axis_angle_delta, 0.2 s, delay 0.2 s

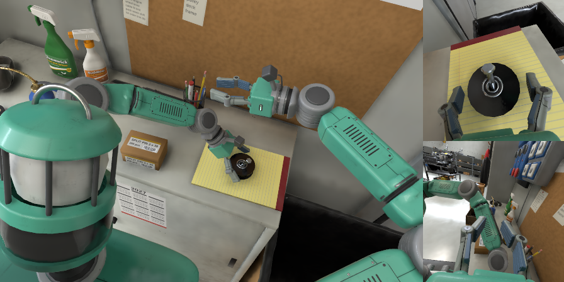R 478 -117 1378, 5 98 -17, 100 -5 -1, 31. L 532 -229 1029, -3 -72 -69, -100 5 0, 106. Base. Camera -45 -204 1863, 60 9 -79, 29 -95 11

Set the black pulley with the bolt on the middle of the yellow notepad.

right position: 0.0 0.0 0.0
left position: 0.2 3.6 6.1; rotation: -0.66 -0.74 0.09 0.1
base: 0.0 0.0 0.0
